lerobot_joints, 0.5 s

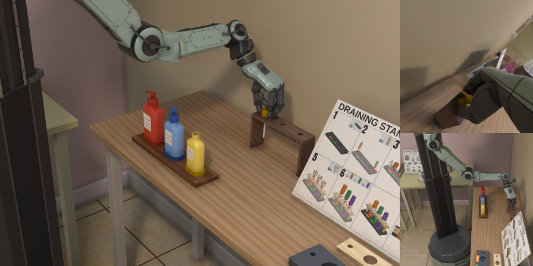R joints -66 33 54 -36 -77 78, 448 542 145, 0 0 -100, 99 -12 0, 20, tips 19 33 149, 31 72 150, 8 73 150, -13 48 78. Torso joints 836. Base. Camera 962 -1043 983, -37 79 -49, 90 43 2
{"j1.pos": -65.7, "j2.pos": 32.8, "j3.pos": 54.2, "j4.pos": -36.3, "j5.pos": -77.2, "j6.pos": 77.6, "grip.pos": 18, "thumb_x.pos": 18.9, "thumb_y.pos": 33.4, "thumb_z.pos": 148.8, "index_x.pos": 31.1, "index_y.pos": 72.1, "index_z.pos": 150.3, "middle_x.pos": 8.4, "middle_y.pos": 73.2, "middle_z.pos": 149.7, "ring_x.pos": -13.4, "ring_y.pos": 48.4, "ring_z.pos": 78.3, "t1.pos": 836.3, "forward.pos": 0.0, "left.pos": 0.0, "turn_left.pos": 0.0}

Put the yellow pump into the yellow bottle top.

{"j1.pos": -65.7, "j2.pos": 31.9, "j3.pos": 60.4, "j4.pos": -35.7, "j5.pos": -81.3, "j6.pos": 74.1, "grip.pos": 4, "thumb_x.pos": 21.4, "thumb_y.pos": 53.3, "thumb_z.pos": 142.9, "index_x.pos": 29.0, "index_y.pos": 62.0, "index_z.pos": 146.8, "middle_x.pos": 7.3, "middle_y.pos": 65.8, "middle_z.pos": 146.5, "ring_x.pos": -13.4, "ring_y.pos": 48.9, "ring_z.pos": 71.5, "t1.pos": 836.4, "forward.pos": 0.0, "left.pos": 0.0, "turn_left.pos": 0.0}
